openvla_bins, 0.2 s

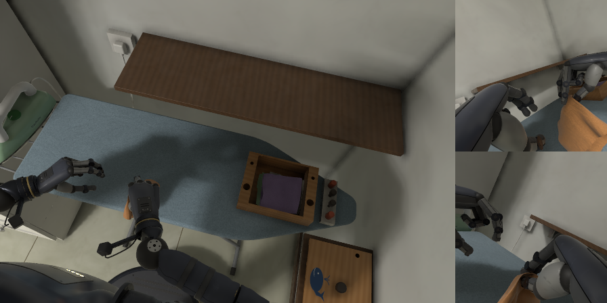R -261 102 857, -37 -15 91, -3 -98 -18, 0, tips 14 35 125, 23 49 125, 6 50 126, -10 43 56, -22 41 51. L -370 81 856, 68 20 70, -54 79 30, 38, tips 15 -20 125, 24 -73 125, 6 -73 125, -10 -40 66, -21 -39 59. Base. Camera 1833, 7 -47 -88

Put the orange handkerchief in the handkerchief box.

128 128 128 128 128 128 0 128 128 128 128 128 128 128 128 128 128 128 128 128 128 128 127 128 128 128 128 128 100 128 128 128 128 128 128 128 128 128 128 128 128 128 128 128 128 128 128
